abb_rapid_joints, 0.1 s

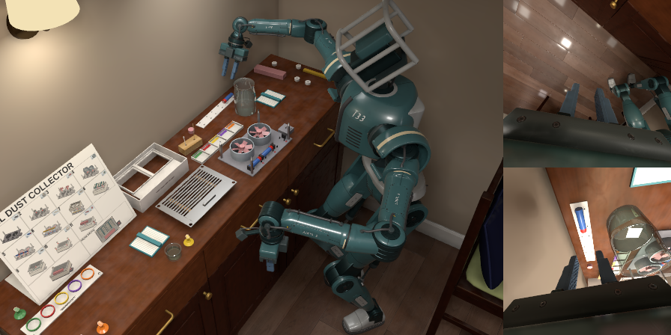R joints 73 92 -69 75 -67 78 -67, 414 -585 135, 36 29 -89, -73 68 -7, 32. L joints 86 62 -81 93 88 -95 5, 481 355 107, 0 0 -100, -45 -89 0, 29. Torso joints 375. Base. Camera 705 1220 1359, -14 -70 -70, -97 23 -4
T_ROB_R: MoveAbsJ [72.9,92.1,-69.2,75.2,-67.4,78.5,-66.7], vmax, fine, tool0;
T_ROB_R: g_MoveTo 31.6;
T_ROB_L: MoveAbsJ [86.0,61.7,-81.0,93.0,88.5,-95.3,4.5], vmax, fine, tool0;
T_ROB_L: g_MoveTo 28.7;
Set_torso [375.2];
Set_base [0.0,0.0,0.0];

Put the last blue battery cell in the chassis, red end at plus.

T_ROB_R: MoveAbsJ [67.0,95.0,-75.9,75.2,-57.8,64.7,-71.1], vmax, fine, tool0;
T_ROB_R: g_MoveTo 32.2;
Set_base [0.1,0.2,0.0];
